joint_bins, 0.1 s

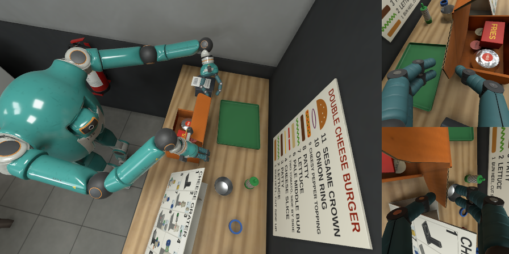R joints 88 24 -26 67 43 -94 41, 680 -57 226, 49 17 -85, 87 -6 49, 33, tips 0 -25 146, 12 24 147, -12 25 146. L joints 76 50 -15 42 93 -87 9, 678 301 198, 34 -69 -64, -94 -26 -22, 32, tips 0 25 146, 12 -24 147, -12 -23 147. Torso joints 466. Base. Camera 679 -311 959, -8 46 -89, 98 21 3

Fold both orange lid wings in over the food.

122 128 129 134 127 131 131 49 128 129 128 128 127 128 128 128 128 121 132 122 142 134 137 134 43 128 127 128 128 129 128 128 129 128 128 128 128 128
